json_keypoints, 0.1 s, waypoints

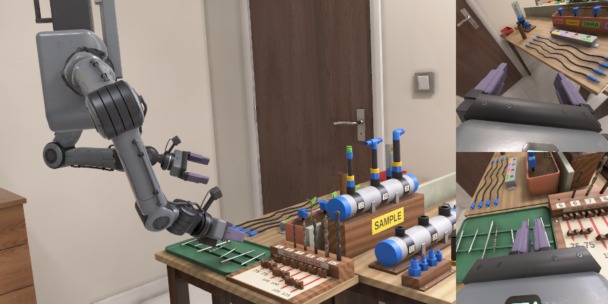R 383 -300 861, 75 46 -47, 52 -85 0, 13. L 375 181 957, 94 -1 -35, -19 -85 -50, 94. Base. Camera 143 -1583 1294, 18 97 -15, 98 -19 -7
{"right": {"points": [292.5, -354.8, 918.3, 374.3, -285.9, 861.4, 391.3, -313.7, 861.5]}, "left": {"points": [262.5, 182.3, 998.5, 364.0, 132.6, 928.7, 386.0, 229.2, 985.1]}, "base": [0.0, 0.0, 0.000]}

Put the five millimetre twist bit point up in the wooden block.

{"right": {"points": [232.9, -303.6, 925.5, 307.7, -235.6, 858.9, 325.5, -262.9, 859.0]}, "left": {"points": [262.6, 182.1, 999.0, 364.1, 132.7, 929.0, 386.1, 229.1, 985.9]}, "base": [0.4, 0.0, 0.000]}
